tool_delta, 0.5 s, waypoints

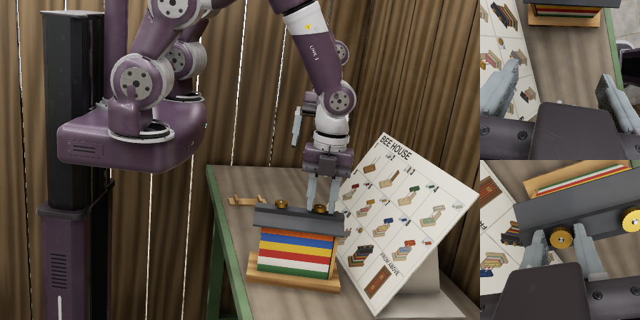R 203 381 921, 1 100 1, -98 1 20, 33. L 210 305 1094, -11 88 -45, -97 1 25, 94. Base. Camera 555, 3 31 95, 100 -9 0

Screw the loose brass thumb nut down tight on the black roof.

R500500500499499377500 L500500500500500500501 B500500500
